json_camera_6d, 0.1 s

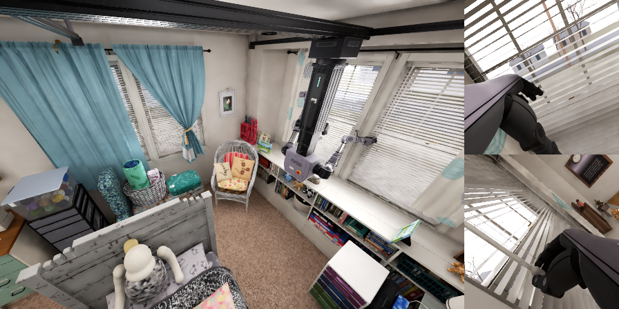R 1399 -158 1530, 93 -20 31, 36 51 -78, 11, tips 15 33 124, 22 60 125, 5 59 125, -12 42 56, -28 40 51. L 950 -589 1829, 44 70 57, -70 66 -27, 96, tips 15 12 123, 26 -105 124, 5 -106 125, -16 -106 122, -40 -102 103. Base. Camera 1318, 0 -84 -54
{"right": {"position": [1.399, -0.158, 1.530], "rotation": [0.000, -0.840, -0.543, 0.363, 0.506, -0.782], "gripper": 0.011, "thumb": [0.015, 0.033, 0.124], "index": [0.022, 0.060, 0.125], "middle": [0.005, 0.059, 0.125], "ring": [-0.012, 0.042, 0.056], "little": [-0.028, 0.040, 0.051]}, "left": {"position": [0.950, -0.589, 1.829], "rotation": [0.561, 0.279, -0.779, -0.702, 0.660, -0.269], "gripper": 0.096, "thumb": [0.015, 0.012, 0.123], "index": [0.026, -0.105, 0.124], "middle": [0.005, -0.106, 0.125], "ring": [-0.016, -0.106, 0.122], "little": [-0.040, -0.102, 0.103]}, "base": [0.000, 0.000, 0.000]}

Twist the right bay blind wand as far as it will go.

{"right": {"position": [1.400, -0.158, 1.531], "rotation": [-0.002, -0.839, -0.544, 0.136, 0.538, -0.832], "gripper": 0.000, "thumb": [0.019, 0.065, 0.109], "index": [0.020, 0.041, 0.117], "middle": [0.005, 0.043, 0.116], "ring": [-0.012, 0.042, 0.056], "little": [-0.027, 0.040, 0.051]}, "left": {"position": [0.950, -0.589, 1.829], "rotation": [0.561, 0.279, -0.779, -0.702, 0.660, -0.269], "gripper": 0.096, "thumb": [0.015, 0.012, 0.123], "index": [0.026, -0.105, 0.124], "middle": [0.005, -0.106, 0.125], "ring": [-0.016, -0.106, 0.122], "little": [-0.040, -0.102, 0.103]}, "base": [0.000, 0.000, 0.000]}
